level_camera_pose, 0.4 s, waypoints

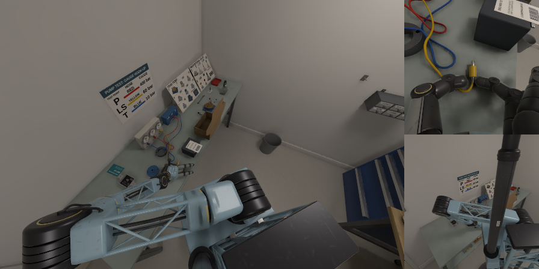R -192 979 435, 21 69 69, 97 -9 -21, 15, tips 0 -21 157, 30 125 157, 0 18 160, -30 123 159. Base. Camera 988, 0 80 60, 100 0 0
R452745359521569569597491479015t500500500i500500500m500500500r500500500 B500500500

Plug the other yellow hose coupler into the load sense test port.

R453746359522569569597489479010t500498500i500501500m500492500r500502498
